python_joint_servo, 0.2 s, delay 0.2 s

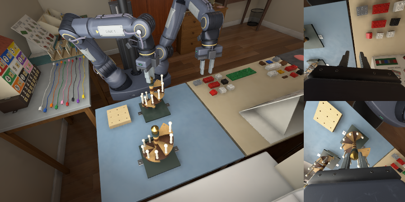R joints -17 31 35 78 -29 93 11, 412 0 964, 0 0 -100, -67 74 0, 24. L joints 36 3 37 99 -21 69 -6, 425 289 923, 19 -4 -98, 20 98 0, 32. Torso joints 329. Base. Camera 919 -126 1363, -67 16 -72, 32 94 -9
right.servo_j([-0.305, 0.534, 0.609, 1.356, -0.515, 1.618, 0.197])
right.gripper.move(0.024)
left.servo_j([0.620, 0.050, 0.648, 1.721, -0.366, 1.204, -0.110])
left.gripper.move(0.032)
torso.move(0.329)
base.move(0.000, 0.000, 0.000)

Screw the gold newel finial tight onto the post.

right.servo_j([-0.404, 0.504, 0.445, 1.355, -0.439, 1.596, 1.017])
right.gripper.move(0.000)
left.servo_j([0.620, 0.048, 0.649, 1.719, -0.365, 1.207, -0.111])
torso.move(0.328)
